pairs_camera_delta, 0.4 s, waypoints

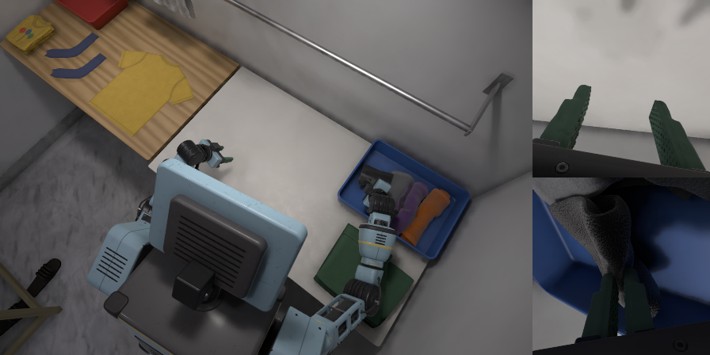R 435 30 1240, 18 -33 93, -45 82 37, 8. L -169 -98 1254, 48 -5 87, -62 -73 30, 56. Base. Camera 1267, -5 -35 -94

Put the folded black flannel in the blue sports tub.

R: position x=-2 y=+13 z=+14 rotation rx=-3.5 ry=-2.6 rz=+1.2 grip=-2 | L: position x=+0 y=+0 z=+0 rotation rx=+0.0 ry=+0.0 rz=+0.1 | base forward=+0 left=+0 turn_left=+0.0
